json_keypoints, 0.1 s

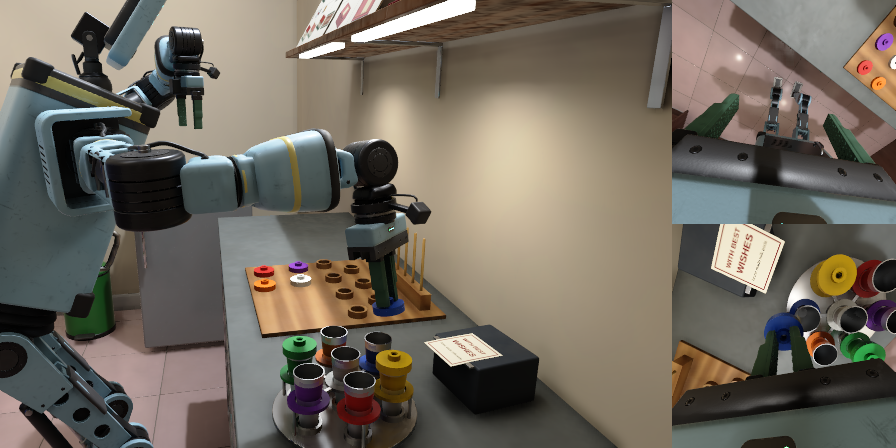R 362 -694 146, 8 -18 -98, -92 -38 0, 17. L 348 115 364, 0 0 -100, 0 -100 0, 110. Base. Camera -129 -1251 456, 56 79 -26, 82 -57 1
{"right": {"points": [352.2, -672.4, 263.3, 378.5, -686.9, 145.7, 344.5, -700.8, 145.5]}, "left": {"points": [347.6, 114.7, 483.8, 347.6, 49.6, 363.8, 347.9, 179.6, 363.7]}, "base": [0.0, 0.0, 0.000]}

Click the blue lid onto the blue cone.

{"right": {"points": [344.5, -674.5, 260.3, 363.1, -692.1, 142.7, 344.6, -699.7, 142.6]}, "left": {"points": [347.5, 114.5, 483.8, 347.6, 49.4, 363.8, 347.8, 179.4, 363.7]}, "base": [0.0, -0.2, 0.000]}
